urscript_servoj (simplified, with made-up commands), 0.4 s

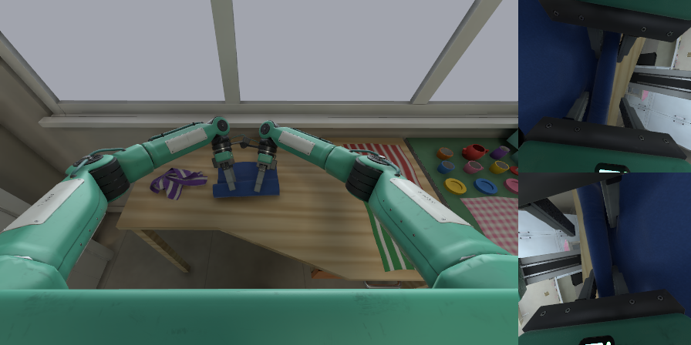R joints 62 6 -79 49 110 -104 -40, 546 5 768, -76 25 -60, 62 -1 -79, 27. L joints 63 21 -81 62 111 -102 -41, 550 93 780, -71 -26 -65, -67 -1 74, 59. Torso joints 612. Base. Head 0 52. Camera 131 0 1396, 61 0 -79, 0 -100 0
right: servoj([1.0818, 0.1133, -1.3854, 0.8489, 1.9224, -1.8199, -0.6921])
right: rq_move(192)
left: servoj([1.1054, 0.3609, -1.4108, 1.0810, 1.9403, -1.7805, -0.7200])
left: rq_move(119)
set_torso([0.612])
set_base([0.000, 0.000, 0.0000])
set_head([-0.0017, 0.9072])

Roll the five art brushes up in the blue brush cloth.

right: servoj([1.0790, 0.1130, -1.3861, 0.8493, 1.9210, -1.8170, -0.6936])
right: rq_move(199)
left: servoj([1.1184, 0.4115, -1.4043, 1.1993, 1.8674, -1.6908, -0.6977])
left: rq_move(87)
set_base([0.000, 0.000, -0.0001])
